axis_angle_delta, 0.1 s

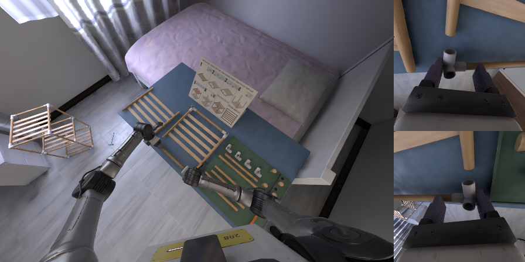R 274 32 35, 20 15 -97, -76 -60 -25, 64. L 493 204 44, -21 -16 -96, -75 -60 26, 64. Base. Camera 215 -10 875, 36 -6 -93, -17 -98 0

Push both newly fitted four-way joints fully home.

right position: 0.5 0.2 0.4; rotation: 0.64 -0.77 -0.02 3.1; gripper: 6.0
left position: -0.5 -0.5 -0.4; rotation: -0.59 0.79 -0.16 2.9; gripper: 6.0
base: 0.0 0.0 0.0
